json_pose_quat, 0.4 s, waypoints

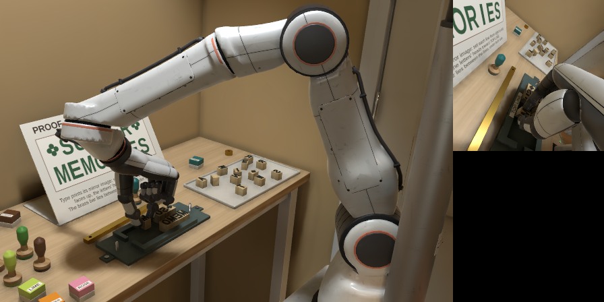R 511 146 41, -1 -3 -100, 4 -100 3, 4, tips 22 48 177, 23 83 178, 9 64 89, -14 61 79, -31 60 72. Base. Camera -209 731 571, 60 -71 -37, -75 -66 5
{"arm": {"position": [0.511, 0.146, 0.041], "rotation": [0.016, 1.000, 0.018, -0.007], "gripper": 0.004, "thumb": [0.022, 0.048, 0.177], "index": [0.023, 0.083, 0.178], "middle": [0.009, 0.064, 0.089], "ring": [-0.014, 0.061, 0.079], "little": [-0.031, 0.060, 0.072]}, "base": [0.000, 0.000, 0.000]}

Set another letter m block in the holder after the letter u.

{"arm": {"position": [0.512, 0.146, 0.036], "rotation": [0.015, 1.000, 0.019, -0.006], "gripper": 0.000, "thumb": [0.023, 0.058, 0.174], "index": [0.024, 0.072, 0.175]}}
